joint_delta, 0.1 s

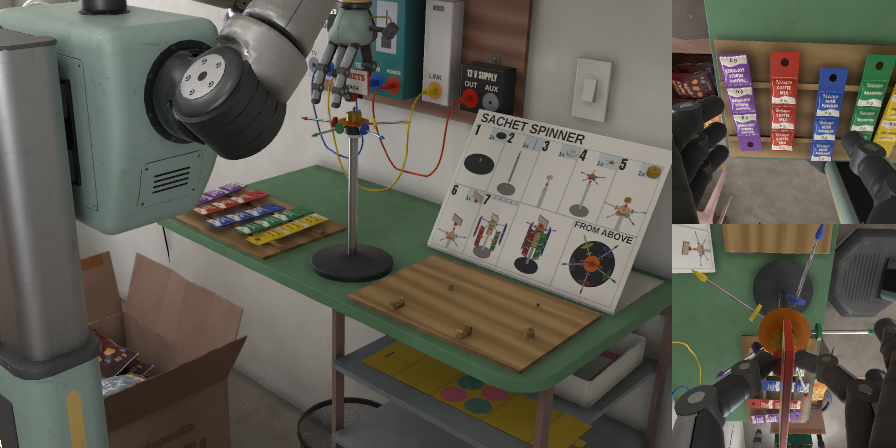R joints 135 1 -122 81 -68 49 -19, 546 -2 346, -1 0 -100, -100 -9 1, 14, tips 0 -17 145, 23 78 145, 0 15 146, -23 77 145. L joints 119 40 -135 76 -71 27 -152, 611 394 181, -1 1 -100, -8 -100 0, 95, tips 0 57 145, 23 -55 146, 0 -55 147, -23 -55 147. Torso joints 746. Base. Camera -553 -1020 682, 67 65 -37, 70 -72 0

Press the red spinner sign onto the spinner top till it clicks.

R490506494498498506496486t500509497i500499500m500487495r500500500 L500500500500500500500501t500500500i500500500m500500500r500500500 B500500500
